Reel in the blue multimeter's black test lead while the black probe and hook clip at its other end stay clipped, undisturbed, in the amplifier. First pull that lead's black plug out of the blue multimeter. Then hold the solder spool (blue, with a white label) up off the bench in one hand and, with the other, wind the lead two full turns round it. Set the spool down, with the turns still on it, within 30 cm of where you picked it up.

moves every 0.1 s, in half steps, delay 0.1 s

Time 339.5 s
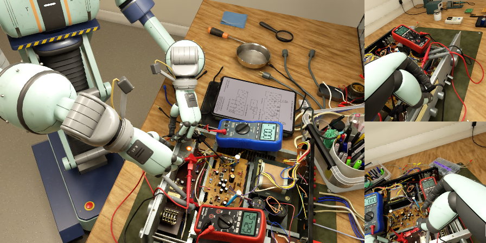C549 R503641353535574557571518432012t515528624i515565625m506543574r490540566e398614390 L503680393468594488449493585006t515465624i524446626m506442626r490457557e507683486

L496504501510498498500
L497504503507500497500r500501501
L497502503506500498500
L499500503504500499500
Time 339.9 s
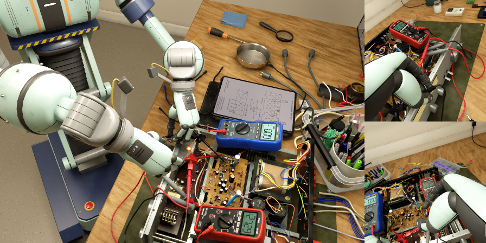C549 R503641353535574557571518432012t515528624i515565625m506543574r490540566e398614390 L502681393470595495448488584006t515465624i524446625m506442626r490458558e508681483

hold
hold
hold
L496498501502498499500
L496498500505498496500
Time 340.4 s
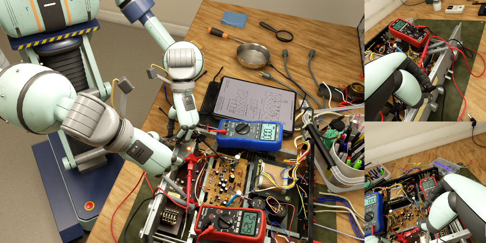C549 R503641353535574557571518432012t515528624i515565625m506543574r490540566e398614390 L503681393471595497448487584006t515465624i524446625m506442626r490458558e508681482

L493498498504498494500
L493498498504496494500
L495498498507496495500
L496498500507496495500
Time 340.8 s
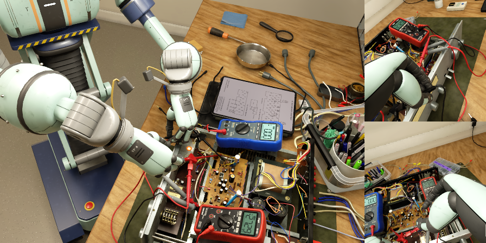C549 R503641353535574557571518432012t515528624i515565625m506543574r490540566e398614390 L502681393474597499445486583006t515465624i524446625m506442626r490458558e508680481

L496496501505496496500
L499498503504498494500
L499498503504498494500t502495499m500504498
L499500503505498496500
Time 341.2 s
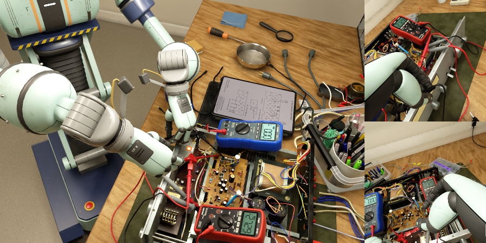C549 R503641353535574557571518432012t515528624i515565625m506543574r490540566e398614390 L502681392478597503443485581006t515465624i524446625m506442626r490458558e508679478

L499502503505498496500
L501504502505498496500
L500504500503498497500
L498502501501498497500
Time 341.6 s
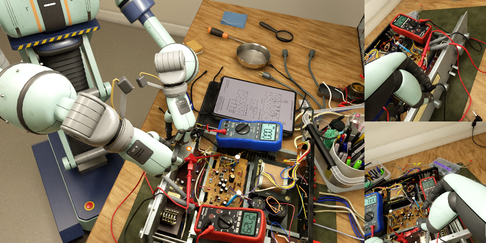C549 R503641353535574557571518432012t515528624i515565625m506543574r490540566e398614390 L502682392481598506441483579006t516465624i524446626m507443625r490458558e507678477

L499502503502498499500
hold
hold
hold
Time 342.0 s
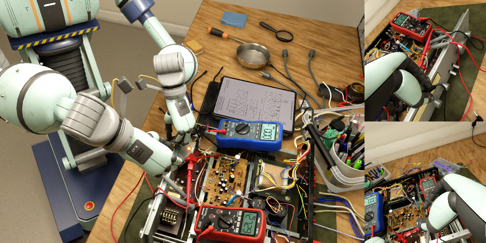C549 R503641353535574557571518432012t515528624i515565625m506543574r490540566e398614390 L502683392481598507440483578006t516465624i524446626m507443625r490458558e507677477

L499498503497500499500
hold
L501498504495500498500
L501498504493500498500
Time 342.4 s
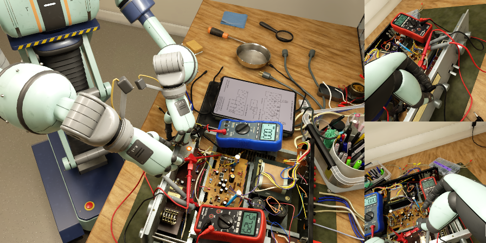C549 R503641353535574557571518432012t515528624i515565625m506543574r490540566e398614390 L502683392482598505440485579006t516465624i524446626m507443625r490458558e507678477

L501498504493502498500
L501498504492502497500
L501498502492500497500
L499498503493500498500
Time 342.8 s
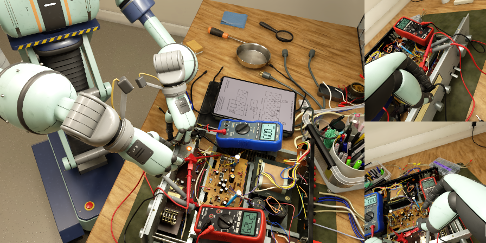C549 R503641353535574557571518432012t515528624i515565625m506543574r490540566e398614390 L503683392484599500440491580006t516465624i524446626m507443625r490458558e508679480

L500498504495500498500
L501500504495500498500
hold
hold
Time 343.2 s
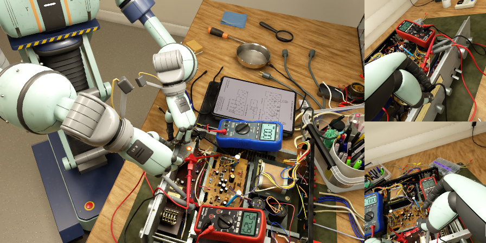C549 R503641353535574557571518432012t515528624i515565625m506543574r490540566e398614390 L503683392485599496440494580006t516465624i524446626m507443625r490458558e508680482

hold
Lt500492498m499505498
L496496501503502501500i499503499r500499499
Lt500491498m499506498r500499498
L497496503504504500500
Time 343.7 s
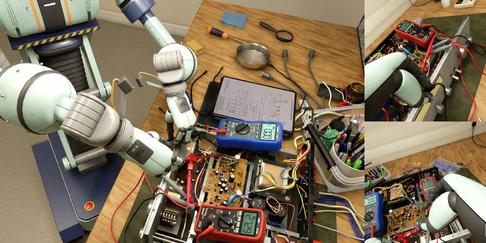C549 R503641353535574557571518432012t515528624i515565625m506543574r490540566e398614390 L503683392485599498441493580005t515464624i523446625m506443625r490457557e508680481

L497496503506504500500
L496494501506506500500
L496494501506506500500
L497496503504504500500
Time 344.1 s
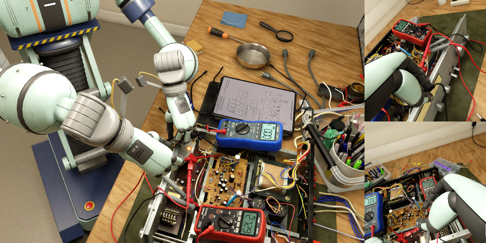C549 R503641353535574557571518432012t515528624i515565625m506543574r490540566e398614390 L503682392485599502444490582005t515464624i523446626m506443626r490457556e508679480

L497498503503502501500
hold
hold
Lt501488495i499505498m500508496
Lt501487495
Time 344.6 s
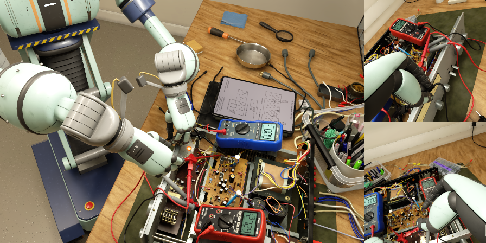C549 R503641353535574557571518432012t515528624i515565625m506543574r490540566e398614390 L503682393484599504445488583005t515464624i523446626m506443626r490457556e508678479

L498498501501500497500t501486495i499506498m500509496
L496498501503500497500
L496498501505500496500
hold
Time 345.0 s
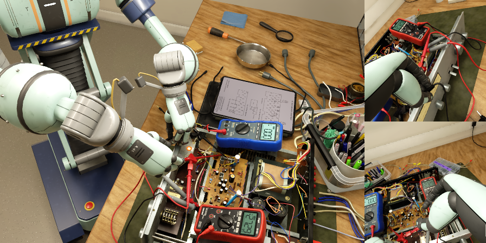C549 R503641353535574557571518432012t515528624i515565625m506543574r490540566e398614390 L502682392486599505445487583004t515464624i523447625m507443626r490457556e508678478

L498498501503500497500
L498498501503502497500
hold
hold
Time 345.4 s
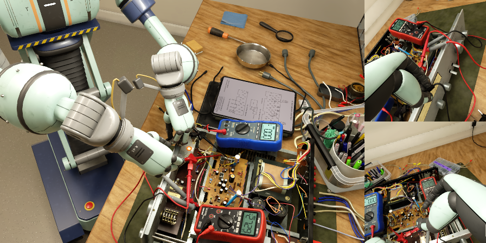C549 R503641353535574557571518432012t515528624i515565625m506543574r490540566e398614390 L503682392488599508445487583004t515464624i523447625m507443626r490457556e508677477

hold
L499498503501498497500
hold
L499500503501498497500
L499500503500498496500
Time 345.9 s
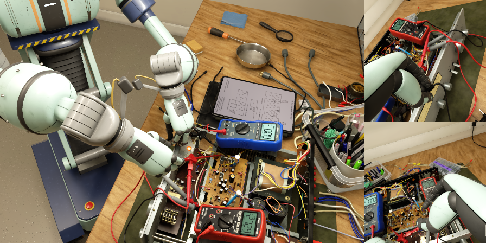C549 R503641353535574557571518432012t515528624i515565625m506543574r490540566e398614390 L503682392489599509444487582004t515464624i523447625m507443626r490457556e508676477

hold
L499498503500500496500m499510495
hold
hold
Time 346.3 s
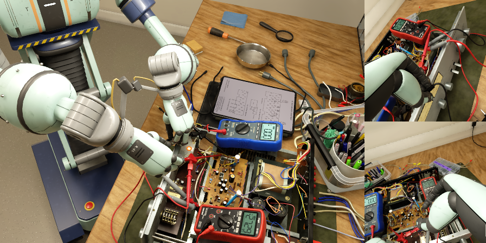C549 R503641353535574557571518432012t515528624i515565625m506543574r490540566e398614390 L503683392492599509443488582004t516464624i523447625m507443626r490457556e508676476

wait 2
L501500502
hold
L501500502i500504499
L501500502
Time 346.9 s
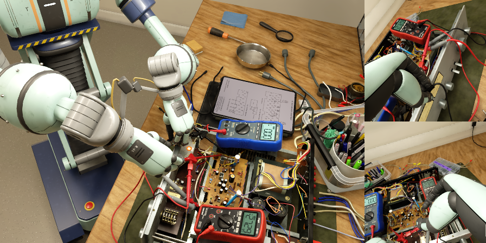C549 R503641353535574557571518432012t515528624i515565625m506543574r490540566e398614390 L503683392492599509444488582004t516464624i523447625m507443626r490457556e509676476

L503500501
hold
L499498503
Lt500484495i498505498m499511495
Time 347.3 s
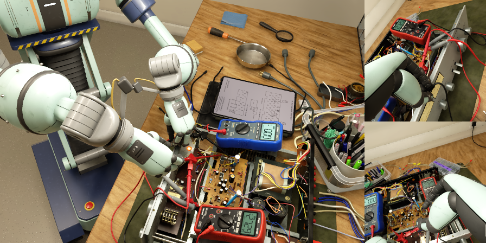C549 R503641353535574557571518432012t515528624i515565625m506543574r490540566e398614390 L504683392492599509444488582003t516464624i524447626m507443626r490457556e509676477

Lt500486495i498504498m499510495
Lm499511495
Lt500484494i499505498m498512494
Lt501482494i499506498m498513494
L499498503t500484494m498512494
Lt500486495i499504498m499511494
L499498503t500487496m500511495
Lt500488496i499503499m500510495
hold
Lt500492498i499501500m499508497
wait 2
Lt499494498m499507497
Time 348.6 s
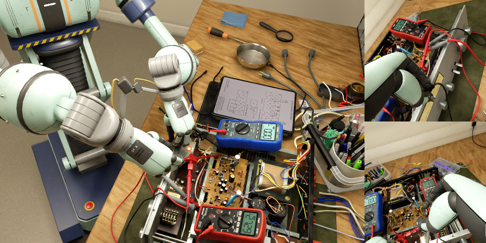C549 R503641353535574557571518432012t515528624i515565625m506543574r490540566e398614390 L504683392492599509444488582005t515464624i523447626m506443626r490457556e509676476

Lt499495498m500506497r500500501
Lr500501502
Lt499496499m500505498
Lr500501502
Lr500500502
Li500501500r500500502
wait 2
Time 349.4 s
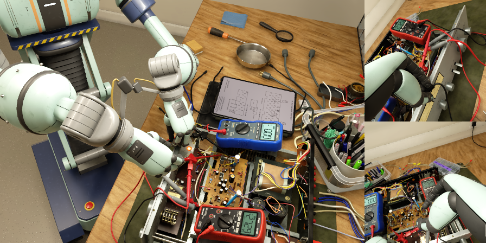C549 R503641353535574557571518432012t515528624i515565625m506543574r490540566e398614390 L504683392493599509443488582005t515465624i524446626m507443626r490458560e509676476

L497498503t500496499
Lt500497499m500504498r500501501
hold
Lt500498499r500501502
hold
Lm499504499r500500502
hold
Lm499503499
Lr500500501
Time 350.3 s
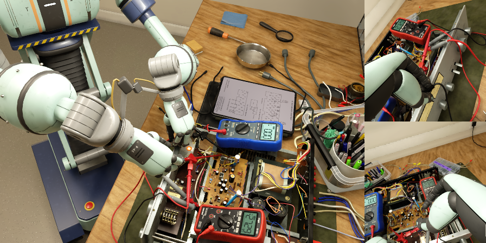C549 R503641353535574557571518432012t515528624i515565625m506543574r490540566e398614390 L503683392492599509444488582006t515465624i524447626m506443626r490459563e509676476

Lt500498500
hold
Lt500496499i500502499m500503498
Lt500490497i499504498m500505497r500500499
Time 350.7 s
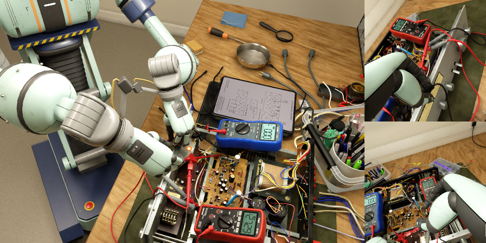C549 R503641353535574557571518432012t515528624i515565625m506543574r490540566e398614390 L503683392492599509444488582006t515466625i524447626m506443626r490459564e508676476

Lt501488496i499504498m500506497r500500497
Lt501487496i499504498m500507497
Lt501485495i499505498m500508497r500500497
Lr500500497
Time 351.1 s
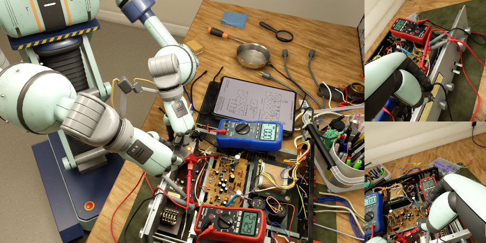C549 R503641353535574557571518432012t515528624i515565625m506543574r490540566e398614390 L503683392492599509444488582003t516464624i523449625m506444625r490459561e508676476

hold
Lm499508496r500499497
hold
hold
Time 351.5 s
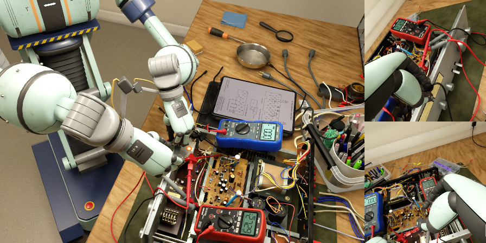C549 R503641353535574557571518432012t515528624i515565625m506543574r490540566e398614390 L503683392493599509443488582003t516464624i524449625m507444626r490459558e508676476

L498496501501502502500r500499499
L498496501503502501500
L497496503506504500500
L497498503509504501500
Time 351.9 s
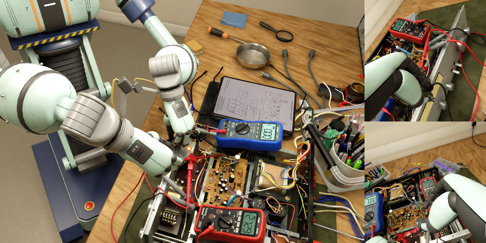C549 R503641353535574557571518432012t515528624i515565625m506543574r490540566e398614390 L503683392492599512445486582003t516464624i523449625m507444625r490458556e509675475

L497496503509504501500
L497496503507504502500t500486495i499503499m499508496r500499499
L499496503506504500500
L501498502504502500500
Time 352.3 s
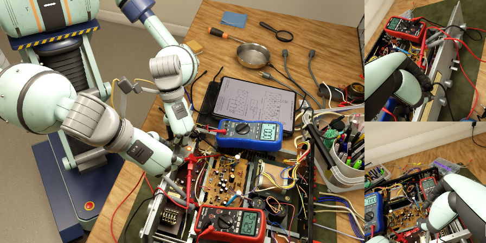C549 R503641353535574557571518432012t515528624i515565625m506543574r490540566e398614390 L503683392492598518448481583003t516464624i523449625m506444626r490457556e509673473

L500498500503502501500
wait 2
L499498503
L501498502
hold
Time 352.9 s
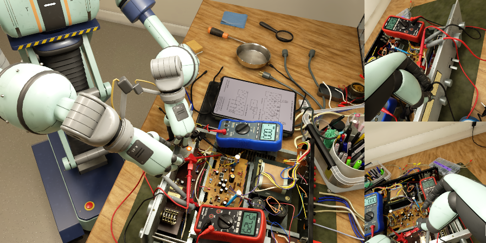C549 R503641353535574557571518432012t515528624i515565625m506543574r490540566e398614390 L503683392492598519448479583002t516463624i523448625m506444626r490457555e509673473

L499498503
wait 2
Lt500479492i498507497m499513494r500500501
Lt501473488i498510496m499516492
Lt501472487i498511495m499516491
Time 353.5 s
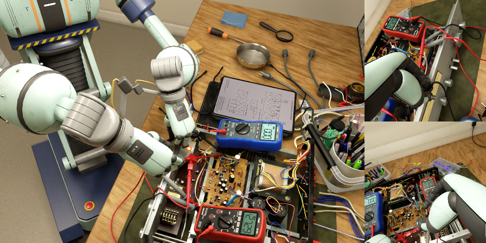C549 R503641353535574557571518432012t515528624i515565625m506543574r490540566e398614390 L504683392492598519448479583001t516463624i523449625m507444626r490457556e509673473

Li498510496m497517491
Lt501471486m495517490r500500499
Lt501467483i496511495m495519489
Lt502464480i496513494m495521487
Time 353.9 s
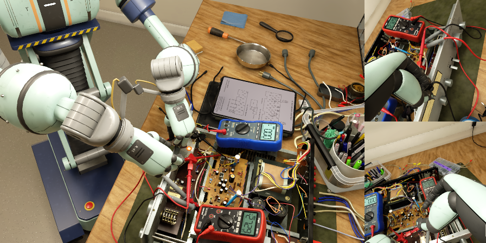C549 R503641353535574557571518432012t515528624i515565625m506543574r490540566e398614390 L504683392492598519448479583000t517462623i524450624m508444625r490457556e509673473

Lt501471486i497509496m497518490
Lt501474488i497507497m499517491
Li496504498
Li497506498
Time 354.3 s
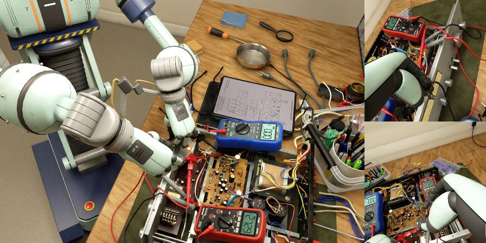C549 R503641353535574557571518432012t515528624i515565625m506543574r490540566e398614390 L504683392492598519448479583000t516461623i524451624m505445625r490457555e509673473

L497498503503500497500
L497498503505502496500t502471485i497510495m501519489
L496498501507504497500t502467482i496513493m501520488
L494500502509504496500t501474488i498509496m501517491
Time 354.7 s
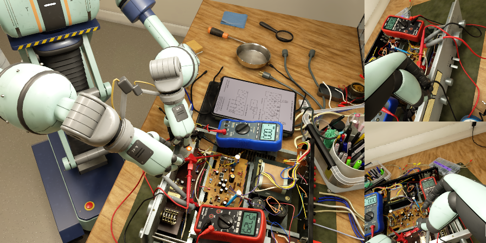C549 R503641353535574557571518432012t515528624i515565625m506543574r490540566e398614390 L504683392494597522449478583000t516461623i523451624m504445625r490457555e509672472

L494500502510504494500i499508497
L494500502510506494500t502472486i501510495m500519489
L493500503510506494500t502469483i497515492m500521488
L493500503509506494500t503465480i496516491m500522486e502478482
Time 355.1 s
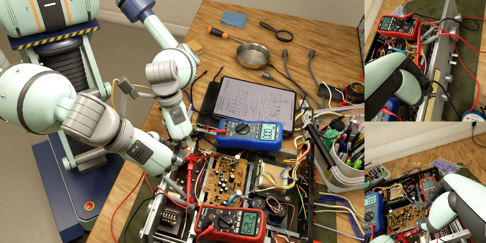C549 R503641353535574557571518432012t515528624i515565625m506543574r490540566e398614390 L503683392500595530452473583000t515460623i522452624m505445625r490457555e508670469

L494498502509504494500e507474484
L496498501507504495500m499523486
L496498501506502498500t502468483i496513493m499521488e504480488
L497498503t501475488i497510495m499517490e505480491
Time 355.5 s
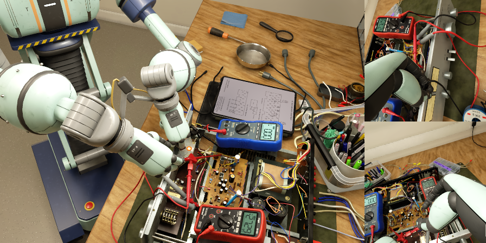C549 R503641353535574557571518432012t515528624i515565625m506543574r490540566e399614390 L502684392504593536453470583000t515460623i523453623m506445625r490457555e510666468

Lt501476489m499517491e506482493
hold
Li495508496
hold
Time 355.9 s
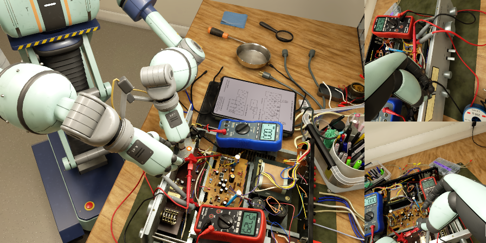C549 R503641353535574557571518432012t515528624i515565625m506543574r490540566e399614390 L503684392504593536453470583000t515460623i525454623m505445625r490457555e512664468

Lt503475489m500515493
hold
hold
Lt505471485i498512494m504516491
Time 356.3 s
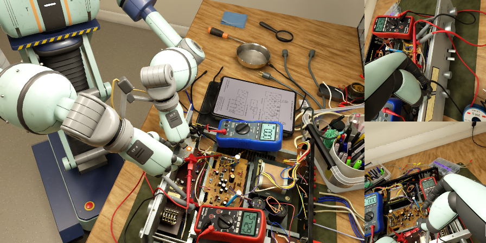C549 R503641353535574557571518432012t515528624i515565625m506543574r490540566e399614390 L503684392504593536453470583000t514460623i521452624m501446625r490457555e512664468

Lt506468483i498515493m504518490
Lt502483493i498507497m502509496e499490492
Lt499501501i497500500m496501500
Lt499502500i499500500m495499500e501486491
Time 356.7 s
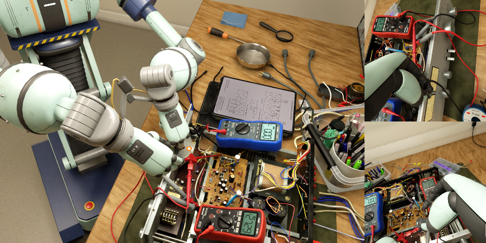C549 R503641353535574557571518432012t515528624i515565625m506543574r490540566e398614390 L502684392503593536453470583000t514459623i522452624m505446625r490457555e512663468

Li500499500
L499496503499500498500t500500499m499499499
Lt501501500i500497500m499499500r500500501
Lt501505501i500491501m500494500r500501503
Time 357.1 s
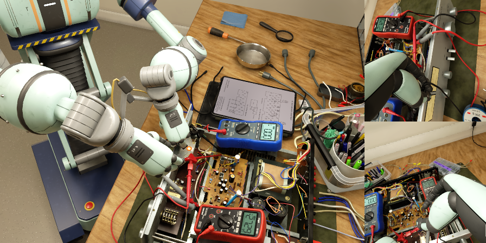C549 R503641353535574557571518432012t515528624i515565625m506543574r490540566e398614390 L503684392504593536453470583000t513461623i522450624m501444625r490457555e513662469

Lt501510501i501487501m501491500r500503506
Lt501509501i501487501m503491500r500503507
Lm504494500r500502506
Lt501503500i501495500r500500505
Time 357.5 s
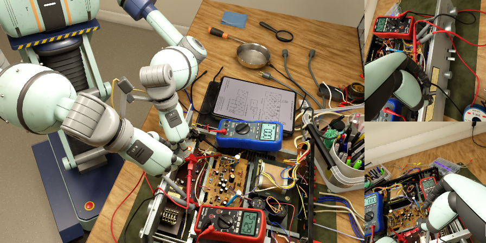C549 R503641353535574557571518432012t515528624i515565625m506543574r490540566e398614390 L502684392504593536453470583019t514471624i522438625m503434625r490460563e513662469

Li502495501m503500500r500500503
Li502495501
Li502495501e501488491
Li501495501
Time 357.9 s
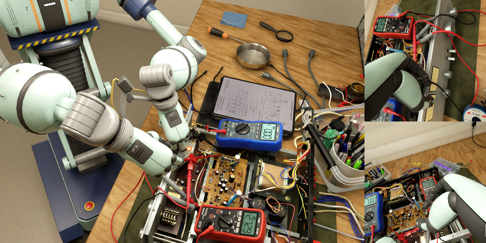C549 R503641353535574557571518432012t515528624i515565625m506543574r490540566e398614390 L502683392504593536453470583022t515472624i524437625m506434625r490460566e514661469

L498500501i501494501e503484492
Le501486491
Li501494501
Li501493502
